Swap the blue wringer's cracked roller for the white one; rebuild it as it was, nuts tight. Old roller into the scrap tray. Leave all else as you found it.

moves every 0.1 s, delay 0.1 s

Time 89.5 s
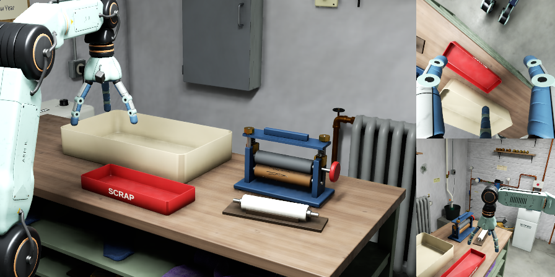C517 R435596596500600501409500541142t500418647i571541647m429541647e414544512

hold
R500498500
R500494500e500494500
R500488500e499487499
R500482500e499481499
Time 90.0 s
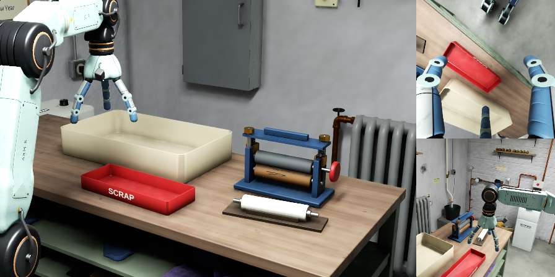C517 R435594596500600501409500541142t500418647i571541647m429541647e414543512

R500478500e500480500
R500473500e500480501
R500476500e500481501
R500480500e500481500
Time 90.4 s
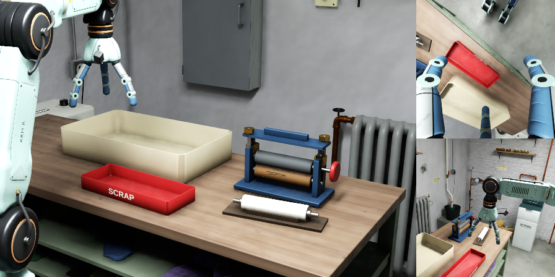C517 R435584596500600501409500541142t500418647i571541647m429541647e413535512

R500480501e500480500
R500478501e500479500
R500477500e500478500
R501478500e500478499
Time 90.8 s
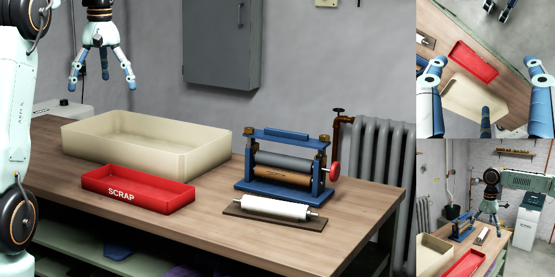C517 R435574596500600501409500541142t500418647i571541647m429541647e413526513

R501479500e500478500
R500480501e500477499
R500479501501500500500e499476499
R500479501e499476499
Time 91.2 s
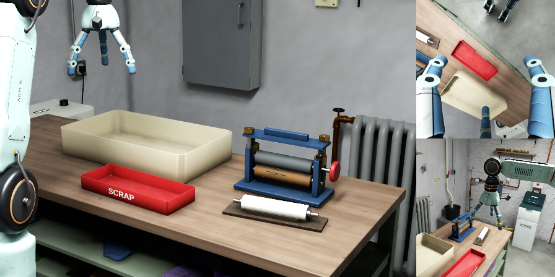C517 R435564596500600501409500541142t500418647i571541647m429541647e413516513

R500480500e500476499
R500481500e500475500
R500484500e500475500
R500487500e499475499
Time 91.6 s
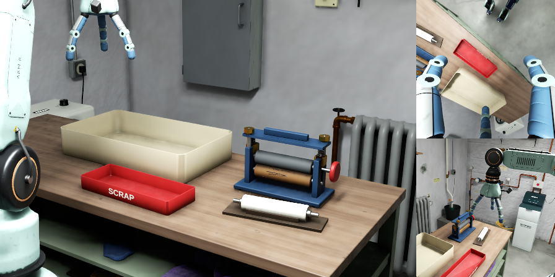C517 R435556596500600502409499541142t500418647i571541647m429541647e413505512

R500495500499500500500e500484500
R500500500
hold
hold
